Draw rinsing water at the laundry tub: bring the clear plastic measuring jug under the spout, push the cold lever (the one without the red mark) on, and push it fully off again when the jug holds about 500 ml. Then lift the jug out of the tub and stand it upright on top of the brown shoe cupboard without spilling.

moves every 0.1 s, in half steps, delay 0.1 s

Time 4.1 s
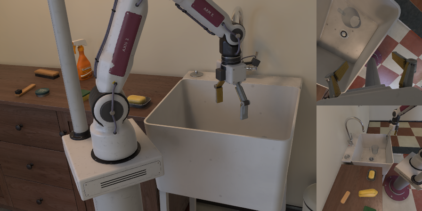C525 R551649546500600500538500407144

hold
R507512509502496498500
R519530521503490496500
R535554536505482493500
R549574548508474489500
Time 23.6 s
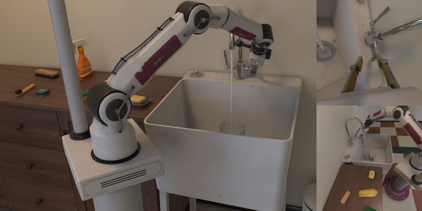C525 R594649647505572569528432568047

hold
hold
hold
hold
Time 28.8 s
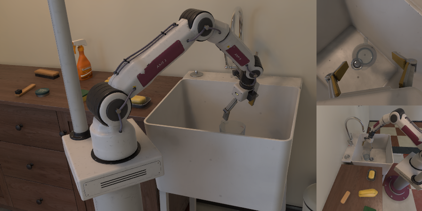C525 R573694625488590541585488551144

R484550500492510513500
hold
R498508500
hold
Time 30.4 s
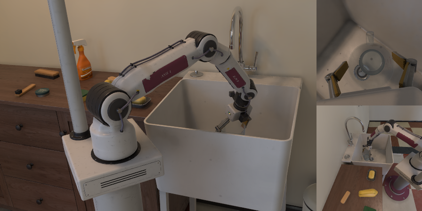C525 R565720631481591536589500546144

R500500500500500500460
R500500500500500500460
hold
R500500500500500500460
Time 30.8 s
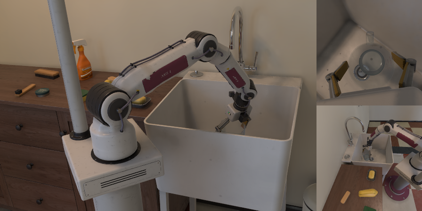C525 R565720631482591536589500546136

R498500500500500500470
R500500500
hold
hold
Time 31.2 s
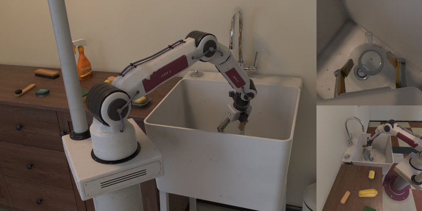C525 R565720631482591536589500546115

R500486500
R498468500
R492440501
R484418500
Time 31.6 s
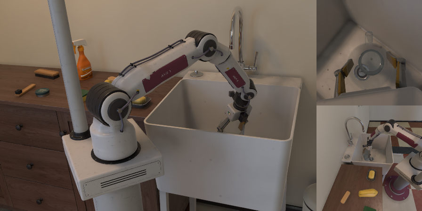C525 R565719631482591536589500545115

R464396496
R447386492
R432380493
R426380495
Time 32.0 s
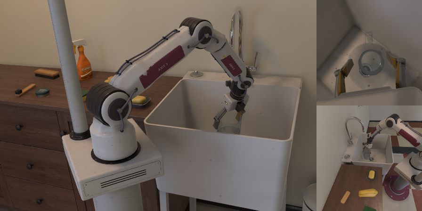C525 R560705631482591537589499545115

R425378500
R424376504
R428376509
R431374514
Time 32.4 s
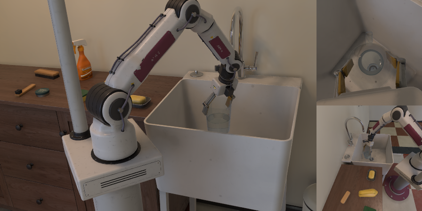C525 R548685630482591536589499545115

R434374520
R437372525
R440372531
R442374537
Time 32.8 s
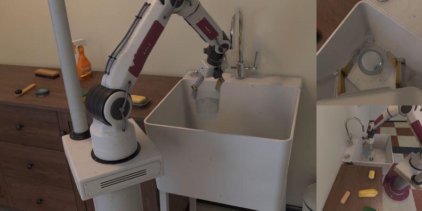C525 R537665633482592536589500545115

R440378545
R435386555
R426396561
R417410568
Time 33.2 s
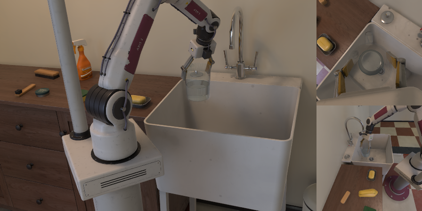C525 R527646640482592536589500545115

R407426577
R402444582
R396462585
R393476587
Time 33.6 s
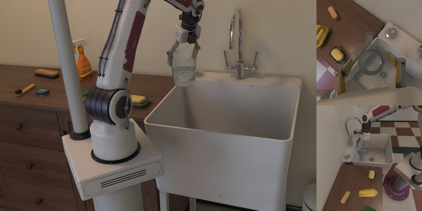C525 R513633652482592536589500545115

R389486586
R391492586
R389500586
R392508584
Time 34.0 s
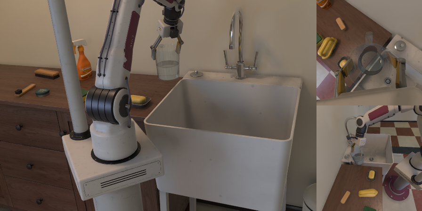C525 R497630664482592536589500545115

R395526579
R402546570
R419562554
R437570539
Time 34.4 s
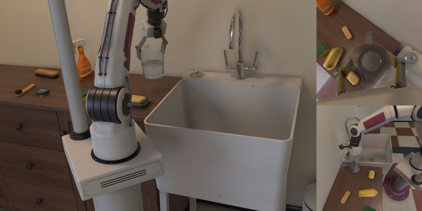C525 R478634679482592536589500545115

R460564524
R474552514
R487530506
hold
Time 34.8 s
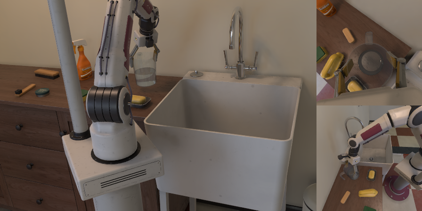C525 R469645685482591536589500545115

hold
hold
R500512498
R500528498
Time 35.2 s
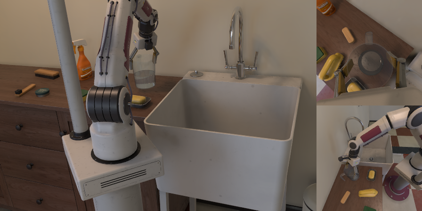C525 R468647685482591536589500545115

R500536498
R500530500
R500516500
hold
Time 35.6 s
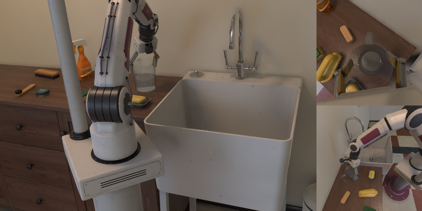C525 R468652685482591537589500545115

hold
R500496500
hold
hold
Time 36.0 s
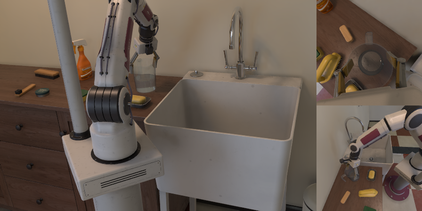C525 R468653685482591537589500545115

hold
R500500500500500500528
hold
hold
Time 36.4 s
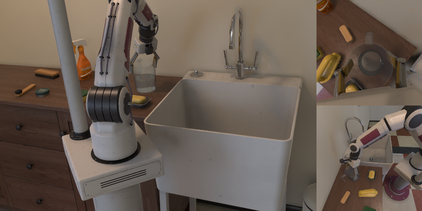C525 R468653685482591536589500545115

hold
hold
hold
R500500498
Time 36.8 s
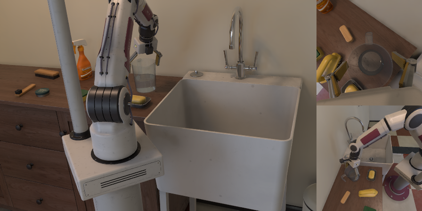C525 R468653685482591537589500545144

R503488492
R509470483
R513444470
R515424458
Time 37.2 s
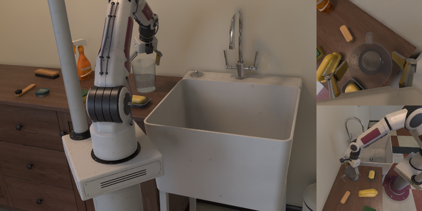C525 R469651684482591537589500545144

R511412441
R507412428
R502420419
R500430419
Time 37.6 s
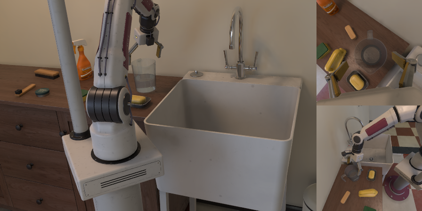C525 R471638676482591537589499545144

R499442429
R499454441
R498472461
R499486480
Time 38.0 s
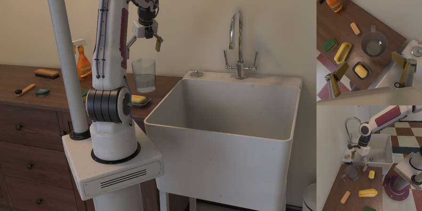C525 R471628664482591537589499545144

hold
hold
hold
hold
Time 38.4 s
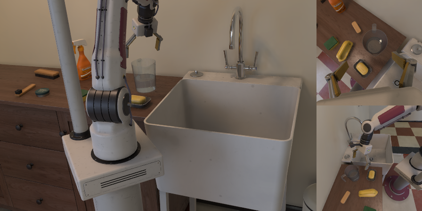C525 R471626661482591537589499545144

hold
hold
hold
hold
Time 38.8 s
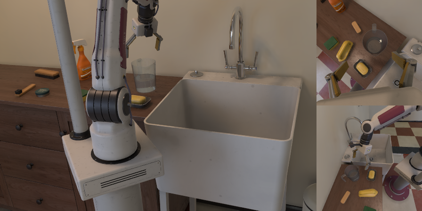C525 R470626661482591537589500545144

hold
hold
hold
hold
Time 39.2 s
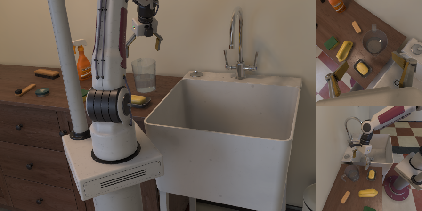C525 R470626661482591536589500545144

hold
hold
hold
hold
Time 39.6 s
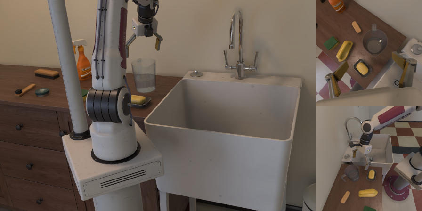C525 R470626661482591536589500545144

hold
hold
hold
hold
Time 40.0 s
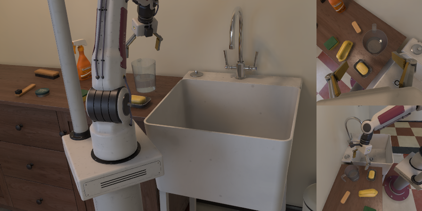C525 R470626661482591536589500545144

done
